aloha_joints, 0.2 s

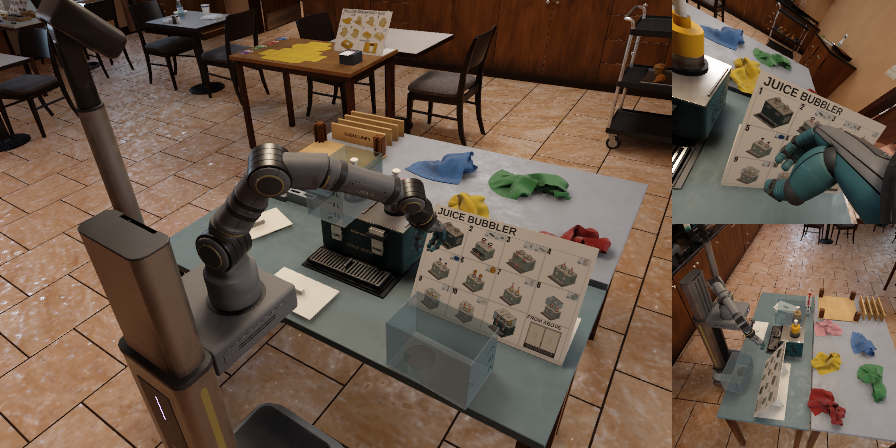R joints 80 30 34 92 5 41 -24, 405 -343 243, -6 24 -97, 88 -46 -16, 22, tips 13 22 104, 18 57 105, 4 57 105. Torso joints 573. Base. Camera -507 -818 1005, 64 53 -55, 60 -80 -7
[1.399, 0.516, 0.596, 1.609, 0.089, 0.708, -0.423, 0.27, 0.013, 0.022, 0.104, 0.018, 0.057, 0.105, 0.004, 0.057, 0.105, 0.573, 0.000, 0.000, 0.000]

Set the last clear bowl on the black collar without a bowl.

[1.479, 0.748, 0.615, 1.360, 0.056, 0.877, -0.730, 0.27, 0.013, 0.022, 0.104, 0.018, 0.057, 0.105, 0.004, 0.057, 0.105, 0.573, 0.000, 0.000, 0.000]
